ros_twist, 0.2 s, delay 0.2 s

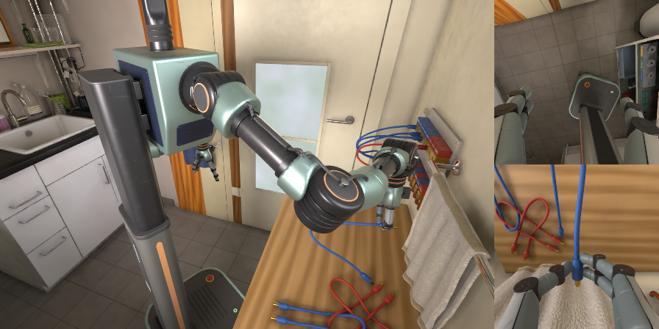R 416 -548 985, 3 -9 -99, 86 51 -2, 9, tips 0 -13 143, 12 12 146, -12 14 146. L 273 254 838, 0 0 -100, 25 -97 0, 126, tips 0 75 145, 12 -74 147, -12 -74 147. Base. Camera -244 -713 1523, 55 67 -51, 77 -64 -2

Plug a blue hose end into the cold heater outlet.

right_twist: {linear: {x: -0.001, y: 0.152, z: 0.186}, angular: {x: 0.16, y: 0.03, z: -0.32}}
right_gripper: {position: 0.000}
right_thumb: {thumb_x: 0.000, thumb_y: 0.000, thumb_z: 0.000}
right_index: {index_x: 0.000, index_y: 0.000, index_z: 0.000}
right_middle: {middle_x: 0.000, middle_y: 0.000, middle_z: 0.000}
left_twist: {linear: {x: 0.000, y: 0.000, z: 0.000}, angular: {x: 0.00, y: 0.00, z: 0.00}}
left_gripper: {position: 0.126}
left_thumb: {thumb_x: 0.000, thumb_y: 0.000, thumb_z: 0.000}
left_index: {index_x: 0.000, index_y: 0.000, index_z: 0.000}
left_middle: {middle_x: 0.000, middle_y: 0.000, middle_z: 0.000}
cmd_vel: {linear: {x: 0.000, y: 0.000}, angular: {z: 0.00}}
